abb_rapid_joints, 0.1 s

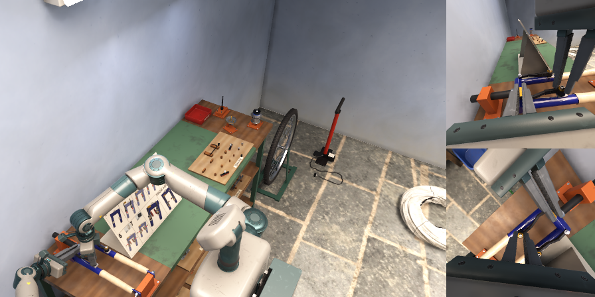R joints 101 6 -107 81 -77 76 32, 630 54 130, 0 0 -100, 65 -76 0, 16. L joints 73 32 -84 67 -37 54 -82, 733 44 123, 1 -91 -42, -100 -1 0, 8. Torso joints 739. Base. Camera -189 647 1568, 31 -69 -66, -89 -46 6
T_ROB_R: MoveAbsJ [101.0,5.6,-107.4,81.3,-76.7,75.7,32.2], vmax, fine, tool0;
T_ROB_R: g_MoveTo 16.3;
T_ROB_L: MoveAbsJ [73.3,32.4,-83.5,67.5,-37.3,54.4,-81.7], vmax, fine, tool0;
T_ROB_L: g_MoveTo 7.8;
Set_torso [738.5];
Set_base [0.0,0.0,0.0];

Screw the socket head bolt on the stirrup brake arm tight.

T_ROB_R: MoveAbsJ [99.6,6.1,-105.0,81.4,-78.6,77.7,-3.0], vmax, fine, tool0;
T_ROB_L: MoveAbsJ [73.4,32.5,-83.5,67.5,-37.3,54.4,-81.5], vmax, fine, tool0;
T_ROB_L: g_MoveTo 0.0;
Set_torso [737.6];
